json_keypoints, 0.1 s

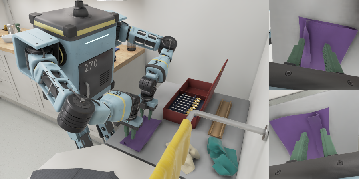R 320 -84 39, -4 0 -100, -100 0 4, 27. L 317 88 42, -5 1 -100, 100 -1 -5, 38. Base. Camera 747 -718 750, -45 73 -50, 86 51 -2
{"right": {"points": [324.9, -83.3, 158.8, 343.1, -83.8, 37.9, 296.5, -83.9, 39.9]}, "left": {"points": [323.1, 87.4, 161.8, 346.3, 87.7, 40.5, 288.0, 88.2, 43.4]}, "base": [0.0, 0.0, 0.000]}

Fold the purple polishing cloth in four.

{"right": {"points": [337.1, -79.6, 154.6, 346.1, -79.2, 33.7, 311.5, -79.3, 36.1]}, "left": {"points": [330.1, 78.9, 158.6, 346.1, 79.1, 37.3, 297.9, 79.5, 40.5]}, "base": [-0.1, 0.0, 0.000]}
